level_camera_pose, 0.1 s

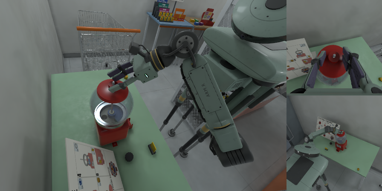R -35 303 334, -74 67 -2, -11 -8 99, 49. Base. Camera 1462, 15 72 68, 98 -21 0
R491576334426567498489492599049 B500500500

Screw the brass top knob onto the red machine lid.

R497569334426567498490492599054
